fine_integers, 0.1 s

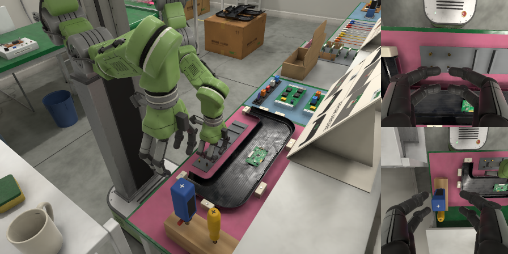R 496 -288 1059, 0 0 -100, -1 100 0, 60, tips 18 -38 147, 18 38 147, -18 38 147, -18 -38 147. L 436 -36 817, 0 0 -100, -1 100 0, 12, tips 18 14 131, 18 -14 131, -18 -14 131, -18 14 131. Base. Camera 798 -567 1477, -50 58 -64, 79 61 -7
49646,-28786,105851,128,-31397,-24,5979,1842,-3811,14663,1842,3768,14673,-1842,3768,14673,-1842,-3768,14673,43621,-3620,81652,-126,31400,53,1213,1842,1403,13056,1842,-1409,13079,-1842,-1401,13071,-1842,1408,13061,0,0,0

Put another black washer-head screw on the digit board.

49658,-28802,105837,128,-31407,-25,6017,1842,-3815,14664,1842,3756,14681,-1842,3757,14681,-1842,-3756,14681,41670,-6028,81089,-113,31449,-39,1199,1842,1444,13079,1842,-1365,13072,-1842,-1412,13065,-1842,1419,13054,11,0,-1
